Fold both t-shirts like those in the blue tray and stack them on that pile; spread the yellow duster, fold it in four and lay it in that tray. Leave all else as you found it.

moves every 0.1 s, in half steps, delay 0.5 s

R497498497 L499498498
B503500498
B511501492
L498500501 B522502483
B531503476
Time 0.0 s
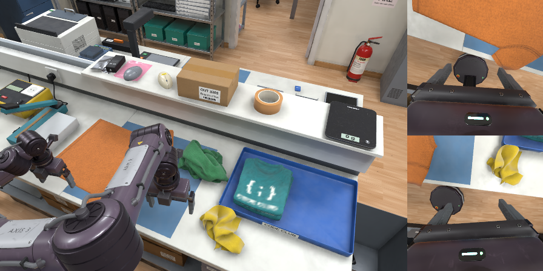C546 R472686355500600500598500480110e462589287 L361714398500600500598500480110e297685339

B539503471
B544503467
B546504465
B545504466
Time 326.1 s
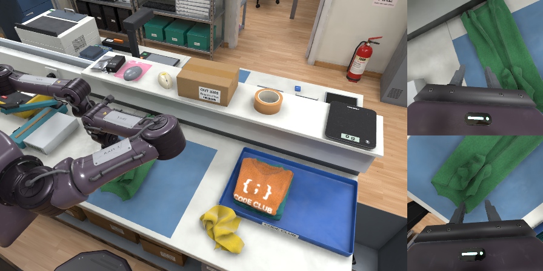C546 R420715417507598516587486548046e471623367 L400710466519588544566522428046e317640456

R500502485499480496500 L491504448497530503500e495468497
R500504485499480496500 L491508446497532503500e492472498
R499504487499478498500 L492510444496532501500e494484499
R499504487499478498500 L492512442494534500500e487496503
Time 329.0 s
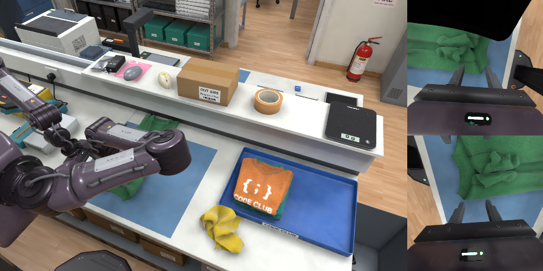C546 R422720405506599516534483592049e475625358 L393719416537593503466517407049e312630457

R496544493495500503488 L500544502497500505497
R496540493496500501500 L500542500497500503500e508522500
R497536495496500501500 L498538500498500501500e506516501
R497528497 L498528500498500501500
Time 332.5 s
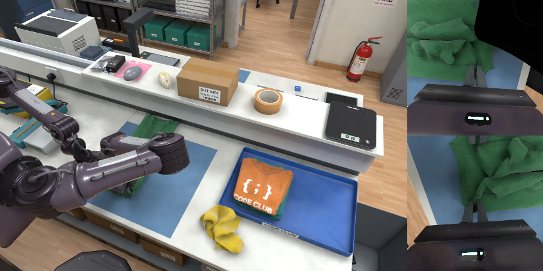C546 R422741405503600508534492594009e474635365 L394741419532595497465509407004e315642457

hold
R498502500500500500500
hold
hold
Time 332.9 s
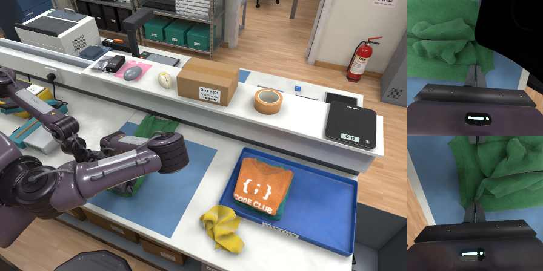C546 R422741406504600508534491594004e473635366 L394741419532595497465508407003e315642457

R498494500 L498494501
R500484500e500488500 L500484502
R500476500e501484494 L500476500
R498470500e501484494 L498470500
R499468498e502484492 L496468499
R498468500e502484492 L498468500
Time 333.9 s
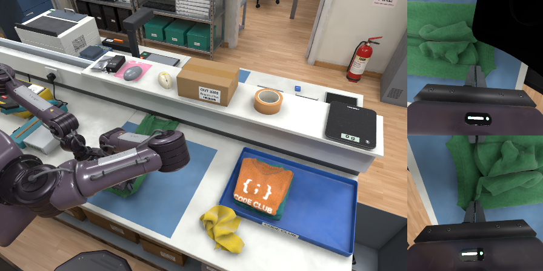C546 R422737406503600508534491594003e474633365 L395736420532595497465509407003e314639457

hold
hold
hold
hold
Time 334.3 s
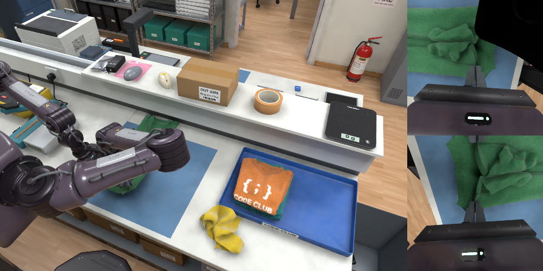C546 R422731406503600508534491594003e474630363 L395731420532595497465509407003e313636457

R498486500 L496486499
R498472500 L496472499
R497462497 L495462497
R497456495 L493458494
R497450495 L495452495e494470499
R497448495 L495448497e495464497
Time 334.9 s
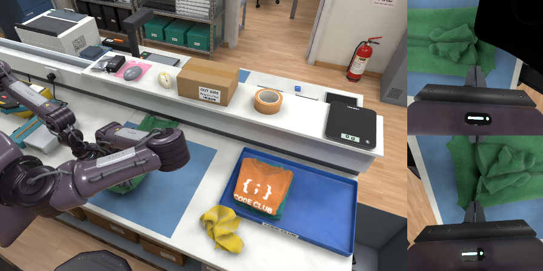C546 R422731406503600508534491594003e474629363 L395730420532595497465509407003e313636457

R497448495 L495446495
R497448495e500472485 L495448495
R497448497e495462488 L495448495
R497450495e493458486 L495448497
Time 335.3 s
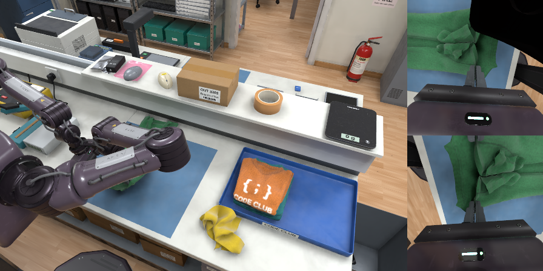C546 R422724406503600508534491594003e474626361 L394723419532595497465509407003e312632457

R497448495e490456483 L493448494
R496446493e488456481 L493446494
R496444493e490464481 L493444494
R496446493e491466479 L493446494
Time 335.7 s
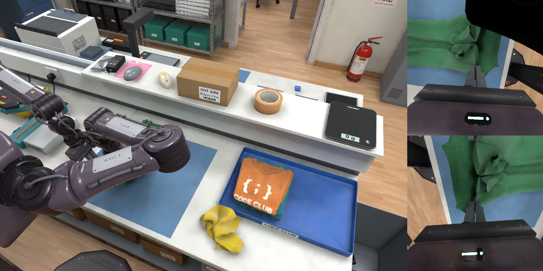C546 R422712405503600508534491594003e475621357 L394712419532595497465509407003e310625456

R496450493e489466479 L495450495
R495454495e490472481 L495454495
R495462495e491478485 L495462495
R497472495e493482488 L495472497
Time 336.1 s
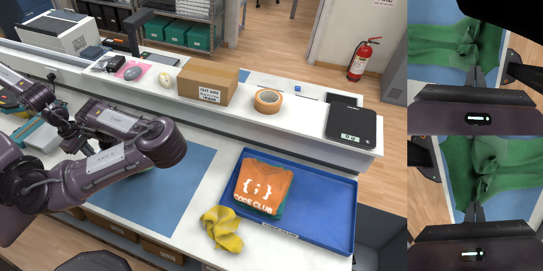C546 R422701404503600508534491594003e473611352 L393700418532595497465509407003e308619455

R497484497 L496484499
hold
hold
hold
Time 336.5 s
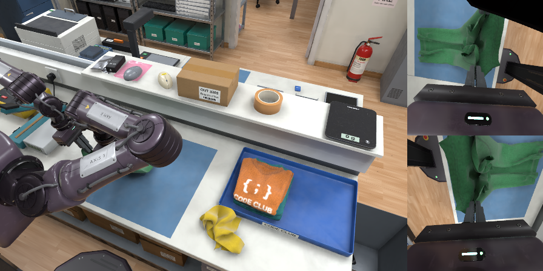C546 R422690403503600508534491594003e471604347 L392689417532595497465509407003e306613454

hold
hold
hold
R503500511 L502502509
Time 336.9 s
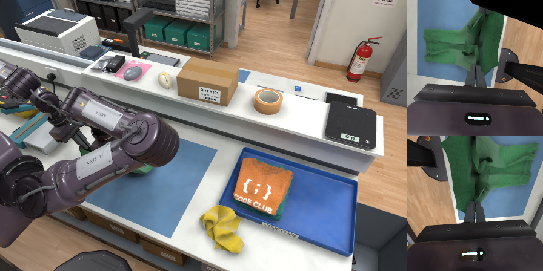C546 R422686403503600508534491594003e469602345 L392685417532595497465509407003e305611453

R508504525 L505506520
R513508536 L511508530
R516510543 L513508538
R516510550 L516510543
R518510550e491496535 L517512546
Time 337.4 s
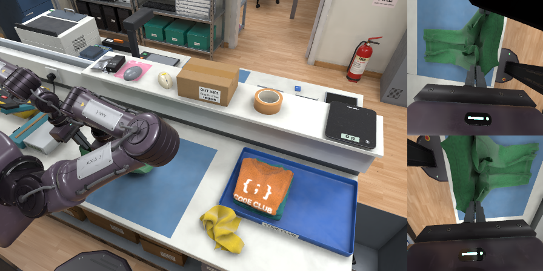C546 R422686403503600508534491594003e469602345 L392685417532595497465509407003e305611453

R520512551e489496534 L517512546
R520512553e491500535 L517510548
R520512553e490502539 L518512550
R519510554e488502540 L520512551
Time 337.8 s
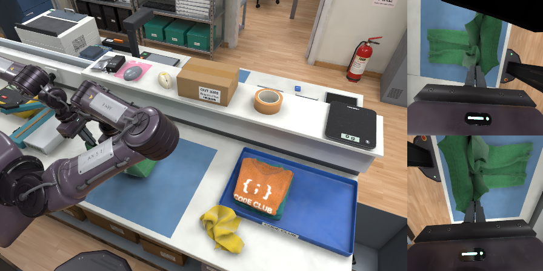C546 R425688410503600508534492594003e469602350 L394687423532595497465508407003e305613454

R521512555500500500500e485504542 L520514553
R521514555e485506544 L519514554
R519516554500500500500e484508545 L521516555498500500500
R518518552498500500500e482510547 L520518553
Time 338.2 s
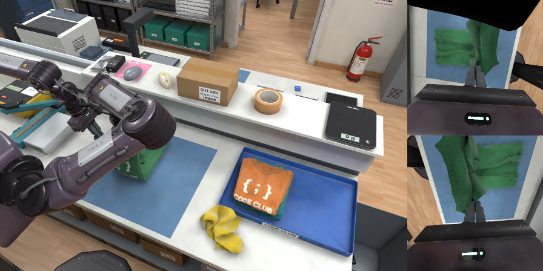C546 R430691424503600508534492594003e467602357 L399690435532595497465508407003e306615454

R518524550e480512546 L518524550498498501500
R517528548500500502500 L518528550
R517532546498500501500 L517532546498500500500
R518536544 L516536543498500500500
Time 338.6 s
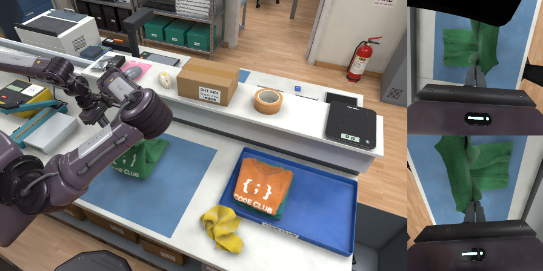C546 R435694436503600507534492594003e464603366 L404694447532595496465508407003e308617455

R514540541498500500500e484540547 L514540541498500501500
R513542538498500501500e486548546 L513542538
R512546534498500501500e480542546 L514546535498500500500
R512550532498500501500 L512550532496500501500
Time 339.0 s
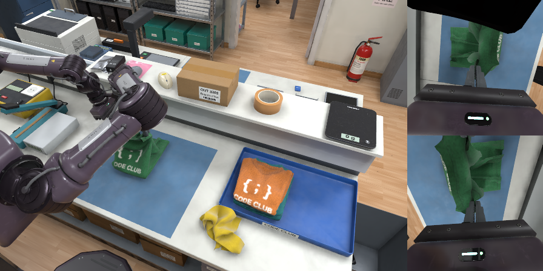C546 R439700448502600505534495594003e460605375 L409700459531595494465506406003e314620455

R511552530498500500500 L511552530
R508552525498500500500e477556540 L508552527498500500500
R506552518 L505552520
R505552512500500500500 L505550514500500500500
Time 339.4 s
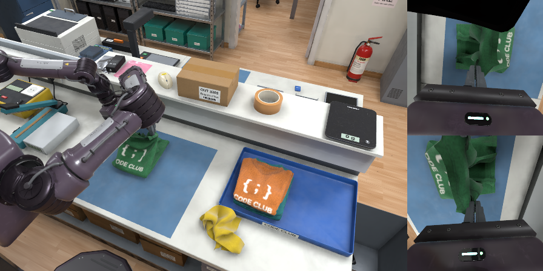C546 R443709456501600503534497594003e457613385 L412708467530595492465504406003e320625455

R502548509 L502550509
R502546507 L500546506
R500540506 L499540504
R500530502e484538513 L499530504
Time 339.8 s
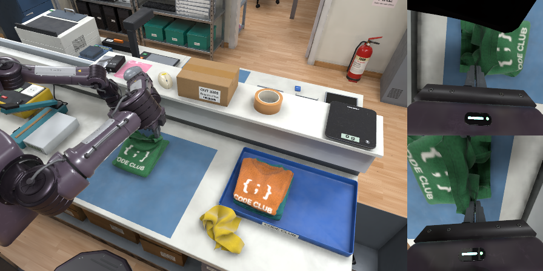C546 R445720463501600500534500594003e452622393 L415720474529595490465501406003e327632453

R498516500e492528508 L498516500
Re494514507
hold
hold
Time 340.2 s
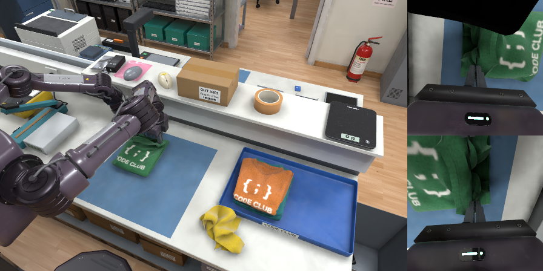C546 R447732466500600500534500594003e450630397 L416731477529595489465500406003e332639451

hold
hold
R499500496
hold
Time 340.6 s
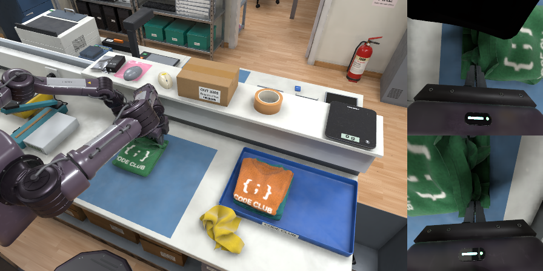C546 R447737466500600500534500594003e449635398 L417736478529595489465500406003e334642450

hold
hold
R497498497500500500515 L497498497500500500504
R499498498500500500506 L497498497500500500506
L496498499
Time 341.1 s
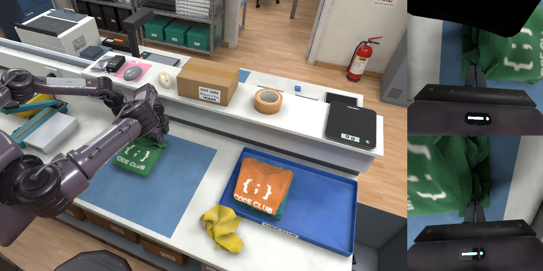C546 R447736466500600500534500594003e449634398 L417735478529595490465500406003e333642451

R500498500502500499506 L498498501502500499510
hold
R500498502502500499508 L498498501502500499503
R500498502502500499500 L500498502504500499500
R500498502504500499506 L500498502504500499500
R500496502504500499500 L500496502504500499500
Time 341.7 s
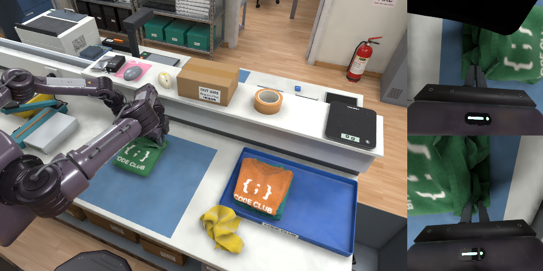C546 R447736466500600500534500594018e449634398 L417735478529595489465500406007e333642451

R501492504505500497500 L499492504505500497504
R500486506507500498500 L500488506507500496500
R500484506509500498503 L500484506507500496500e500486502
R499482504509500496500 L499482504507500498500e500488500
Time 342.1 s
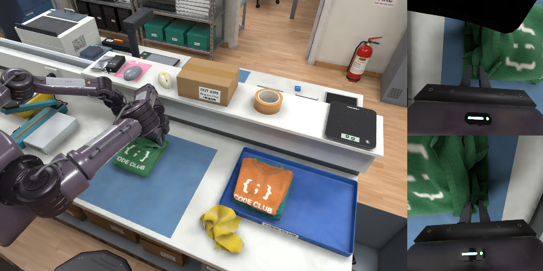C546 R447736467501600502534498594016e450634397 L417735479530595492465503406016e333642451

R500480500507500496500 L498478501509498498503e495488503
R499472498509500496500 L497474497511500497500
R497468497511500497503 L497468497512500495500
R495466495511500497500 L495468495510500494500
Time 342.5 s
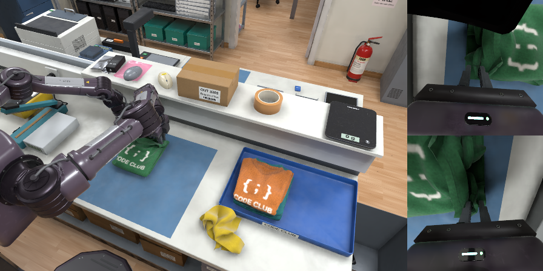C546 R448735469503600506534493594018e451633396 L418734480531595496465507407020e332641451

R496466493509500496503 L496466493509500496504
R495468486507500496500 L493468486507500498500
R490470481507500498500 L490470481507500498500
R486470474506500500500 L486470474507500498500
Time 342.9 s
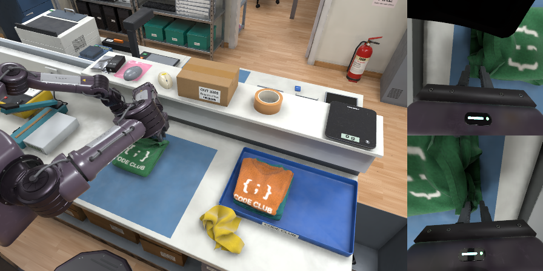C546 R448731470505599513534486593021e455630393 L418730481533594502465514407023e329636453

R487470470505500497504 L485470469505500497503
R487476470 L487476470
R488482474502500499500 L488484476502500500500
R493492486 L493490488
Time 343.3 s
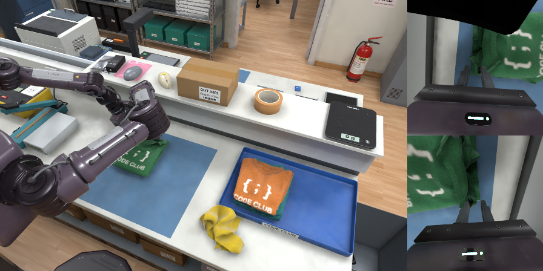C546 R448724468508598520533478592027e459626387 L417723479536593509466522409027e323632454

L497496495
R498498500
hold
hold
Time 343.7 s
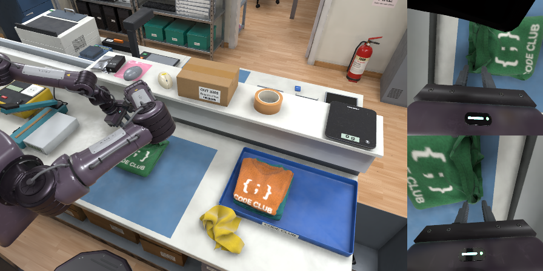C546 R446718463509597524533475591031e464623381 L415717474538592512466526409030e318629456

hold
hold
hold
hold
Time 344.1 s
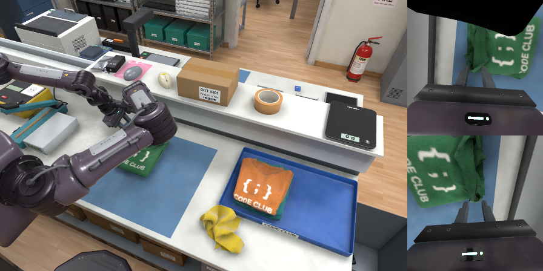C546 R445717461509596525533474591031e465623379 L414716472537592513466526410030e317628456

R490506489501500502492 L501508482500500498493
R485516480503500503483 L506516462502500499484
R484522475504500501500 L511524451504500499500
R484526473506500501480e508510492 L511528449505500497479e522514495
R485530478506500501500 L509530457505500497500
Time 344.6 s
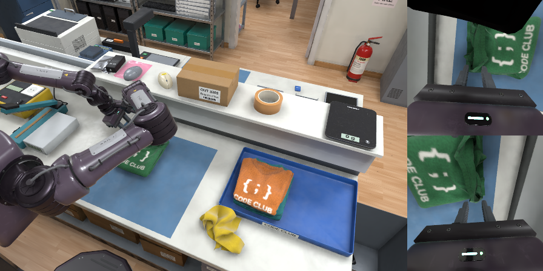C546 R445717461509596525533474591031e465623379 L414716472537592513466526410030e317628456

R488530482504500501500 L507528467505500497495
R492528490504500499500 L501528482
R495526497504498499493 L498528493502500499495
R498526500504500499500 L498526500505500497500
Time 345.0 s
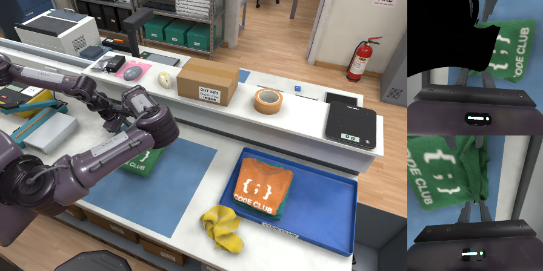C546 R443720458508596526533473590014e467624377 L416719465538591514466528410026e319630455

R499524498504500499500 L496524499
R499516498 L498516500502500499500
R500506502502500499500 L500510502
R501502511 L501506513
